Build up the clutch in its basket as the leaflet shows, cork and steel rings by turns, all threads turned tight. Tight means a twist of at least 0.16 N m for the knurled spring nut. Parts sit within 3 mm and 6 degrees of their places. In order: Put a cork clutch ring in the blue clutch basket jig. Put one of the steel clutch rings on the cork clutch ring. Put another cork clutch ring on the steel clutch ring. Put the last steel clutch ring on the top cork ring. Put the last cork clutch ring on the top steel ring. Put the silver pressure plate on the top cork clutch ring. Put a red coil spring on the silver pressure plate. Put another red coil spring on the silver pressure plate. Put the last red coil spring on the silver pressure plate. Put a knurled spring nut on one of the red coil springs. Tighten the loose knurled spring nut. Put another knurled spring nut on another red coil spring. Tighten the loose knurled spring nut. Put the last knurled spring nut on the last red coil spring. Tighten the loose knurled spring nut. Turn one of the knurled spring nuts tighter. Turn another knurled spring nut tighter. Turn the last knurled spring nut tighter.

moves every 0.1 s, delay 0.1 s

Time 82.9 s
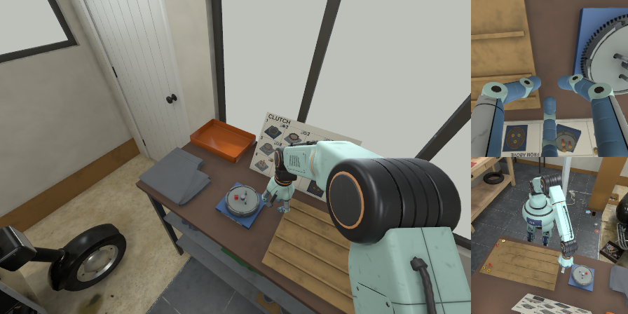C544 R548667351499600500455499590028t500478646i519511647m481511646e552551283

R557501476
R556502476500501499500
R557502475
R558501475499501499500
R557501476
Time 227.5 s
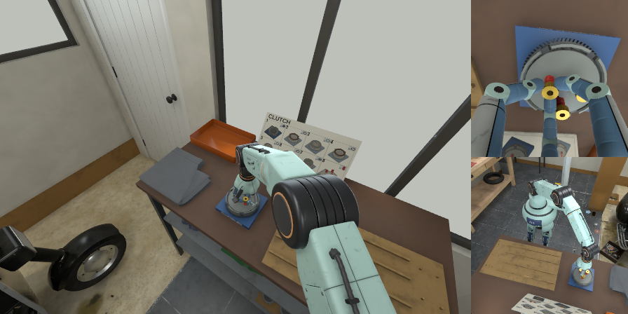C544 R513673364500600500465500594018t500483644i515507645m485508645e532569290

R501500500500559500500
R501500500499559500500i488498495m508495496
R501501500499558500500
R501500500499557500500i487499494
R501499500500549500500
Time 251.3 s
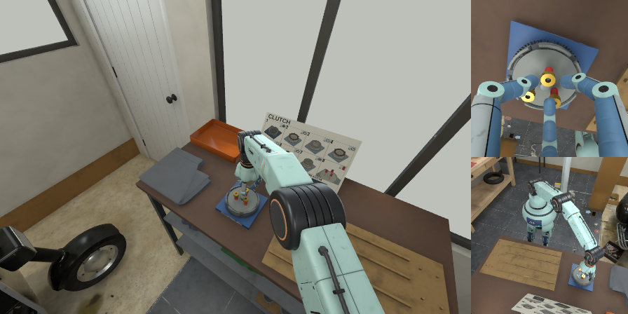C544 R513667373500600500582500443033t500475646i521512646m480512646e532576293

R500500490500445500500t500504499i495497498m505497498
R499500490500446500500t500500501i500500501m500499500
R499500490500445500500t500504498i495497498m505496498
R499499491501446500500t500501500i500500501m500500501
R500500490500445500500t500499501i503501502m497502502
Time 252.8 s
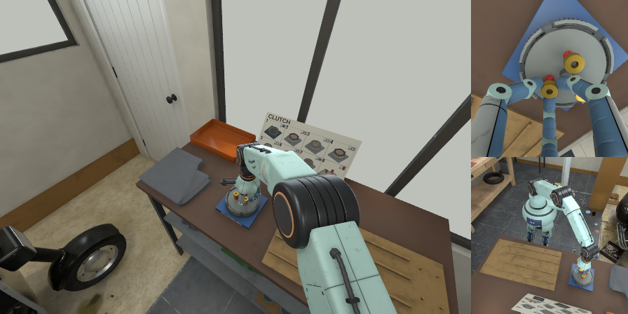C544 R513673364500600500544501590020t500482647i516509648m485508647e532570291

Rt500505498i494496497m504498498
Rt500509496i489493494m508495495
Rt500510496i488493494m509495494
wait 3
R500500500500513500500
R500500500500525500500
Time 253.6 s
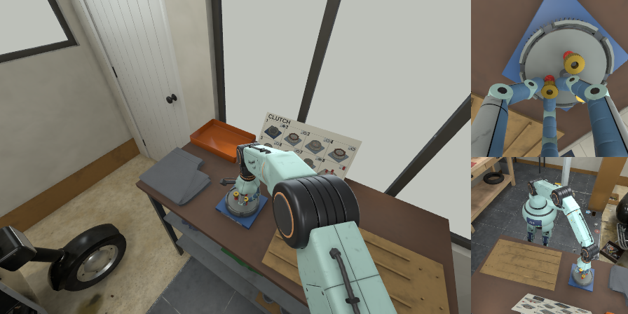C544 R513673364500600499551501586017t500483647i516508647m487508646e532570290

R500500500500528500500
R500500500500529500500i487495494m508492495
R500500501500529500500t500510495i485495493m508491494
R500500501500529500500t500511495i483495493m509489494
R500500501499530500500t500512495i482498493m510488493
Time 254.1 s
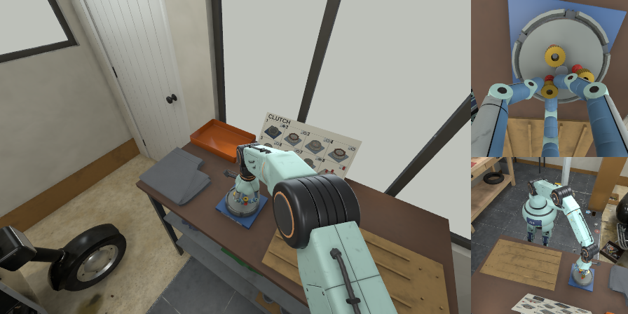C544 R513673364500600500588500547017t500483647i516504646m487510646e532569290

R501500500499530500500i483501493m511487492
R501501500499530500500i483502493m511486492
R501501500499529500500
R501500500500529500500i482502493m509485493
R501500500500528500500
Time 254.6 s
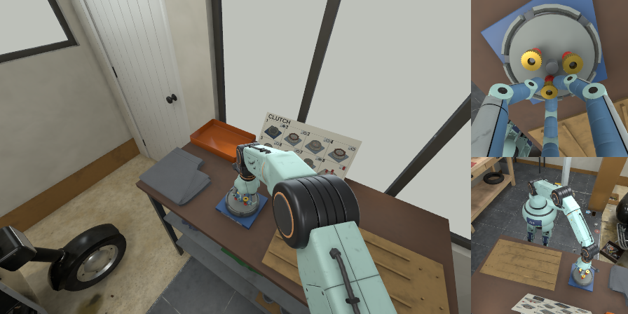C544 R513673364500600500600500493017t500483647i515506647m488510646e532569290

R501500500500518500500
Ri483502493m508483492
Ri486499494
Ri490495494
Rt500510496i493496496m508491495
Rt500503499i497499499m502496499
Rt500499500i500501500m499500500
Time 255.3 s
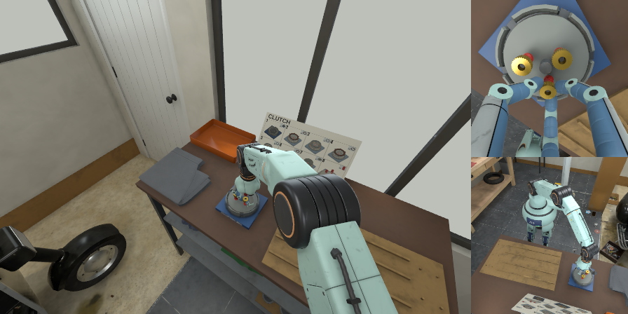C544 R513673364500600500598500478017t500482648i511510646m488511646e532569290

Rt500497500i502502500m497501500
Rt500495500i504503500m495502500
Rt500495499i507503500m492502500
Rt500497499i506501500m495500500
Rt500500499i504499500
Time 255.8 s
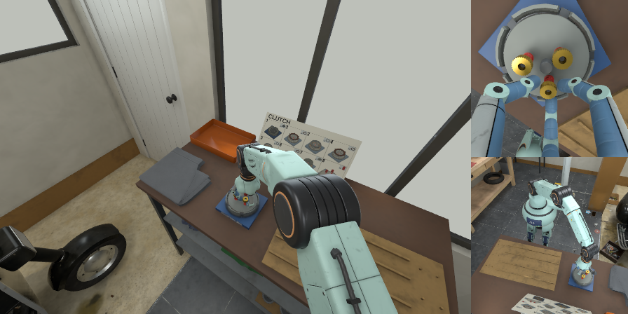C544 R513673364500600500598500478029t500476647i517513646m481513646e532569290

Rt500506499i497495500m503496500
Ri497496500m504497500
Rt500505500i496497500m504497500
Rt500499500i496497500m504498500
Rt500499500i496498500m504498500
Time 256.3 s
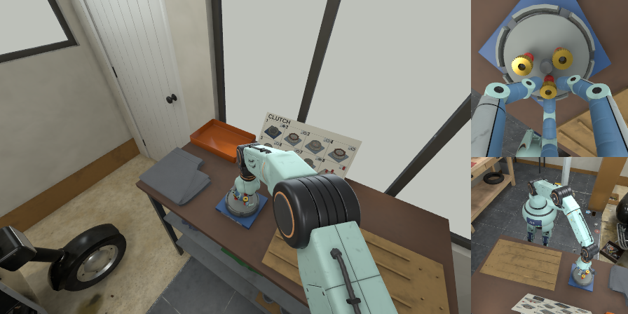C544 R513673364500600500598500478021t500481647i516509646m484509647e532569290

Rt500501500i499500500m501500500
Rt500508497i492496495m508495495
Rt500514494i484491490m516491490
R500500500500501500500t500518491i479488486m521488486
R500500500500505500500i480488487
R500500500500510500500t500516492
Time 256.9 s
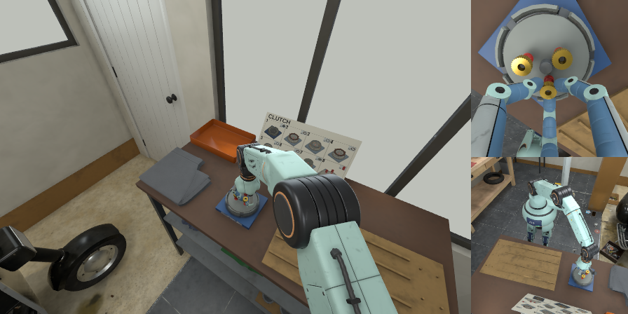C544 R513673364500600500597500474016t500482646i513508646m486508646e532569290

R500499500500514500500i481489488
R500499500500517500500m520488488
R500500500500518500500
R500500501500518500500
R500499501500518500500i478493487m516485488
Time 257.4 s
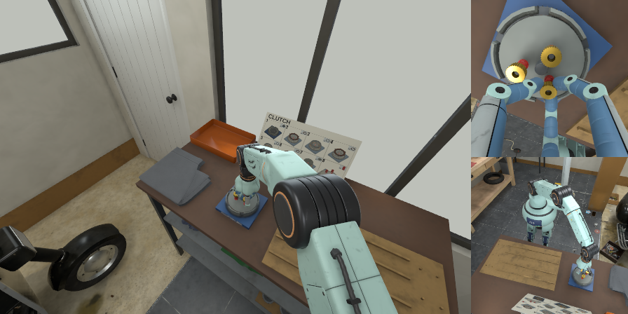C544 R513673364500600500584500446016t500482646i515505646m489511645e532569290

R500499501500518500500
R500500500500517500500i477495488m515483488
R500499500500516500500
R499499500499516500500i478498489m514480488
R499499499499515500500
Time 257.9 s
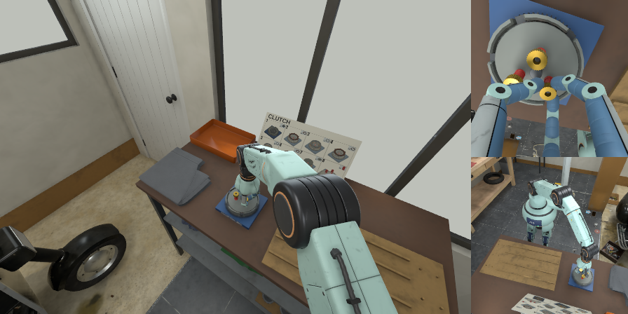C544 R513673364500600500563500422016t500483645i514503645m489513645e532570290

R499499499500512500500i477500489m513478488
R499499499500510500500i477501489m512477488
R499499499500507500500m511475487
R499499500500505500500
hold
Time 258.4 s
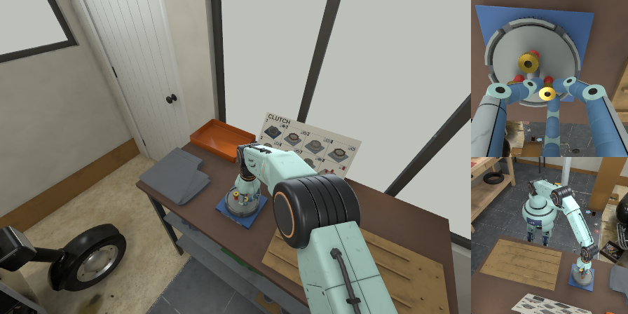C544 R513673364500600500549500413015t500482646i511507645m490513645e532569290

Rt501516491m510474487
Ri481498490m510473487
hold
Rt500513494i486498493m511481490
Rt500504498i495500498m504494498
Rt500499500i501501500m499500500
Rt500497500i502502500m497501500
R498500499t500495500i503502500m495501500
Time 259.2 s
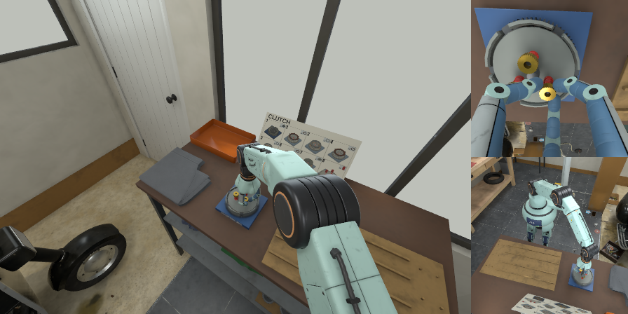C544 R513673364500600500549500413020t500481646i513508646m489515646e532569290

Rt500490500i510507500m488502500
Rt500493500i512507500m488500500
Rt500496501i509505501m492499501
R500499500i504502501
R500494500i500500501
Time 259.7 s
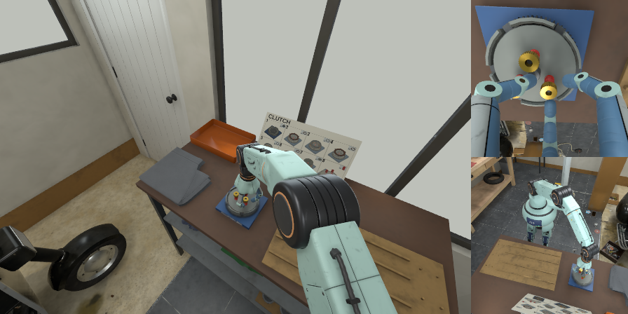C544 R513673364500600500549500413041t500472646i525515646m476515647e532569290

R500487499
R501477496
R502469492
R503462486
R504460481
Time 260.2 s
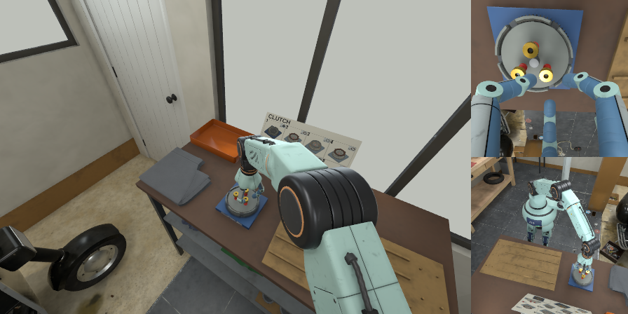C544 R514659360500600500549500413040t500472647i524514647m476515647e534557285

R505463480
R504468482
R503477488
R502486492
R501493496
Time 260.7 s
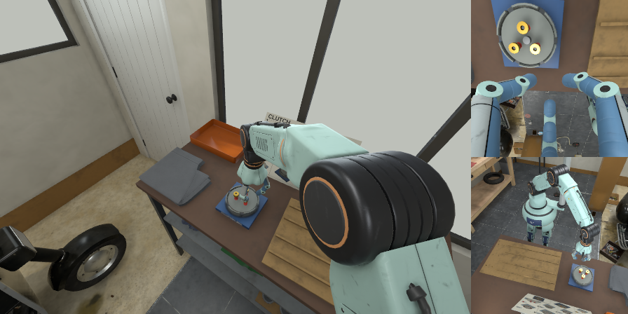C544 R516644352500600500549500413040t500472647i524514647m476515647e536544277

hold
hold
hold
hold
hold
